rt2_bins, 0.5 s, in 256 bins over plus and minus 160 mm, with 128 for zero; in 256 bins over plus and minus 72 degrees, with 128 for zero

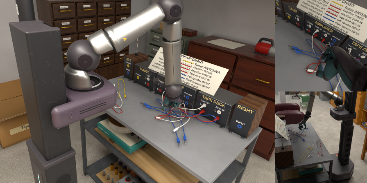R 518 -48 75, -3 32 -95, 98 20 4, 11, tips 17 28 106, 17 66 108, 6 43 74, -10 40 66, -21 39 59. Base. Camera -328 -666 697, 63 63 -46, 73 -68 6

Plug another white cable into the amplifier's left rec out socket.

0 125 121 119 124 129 140 225 128 128 128 128 128 128 128 128 128 128 128 128 128 128 128 128 128 128
